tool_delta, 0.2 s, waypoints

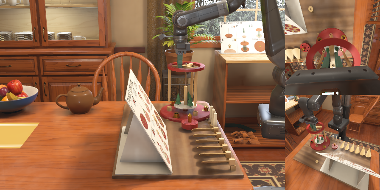R 173 370 1656, 1 100 1, 1 -1 100, 13. Base. Camera 1382, 0 29 96, 100 1 0

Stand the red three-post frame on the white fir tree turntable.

R499496509500500500487 B500500500
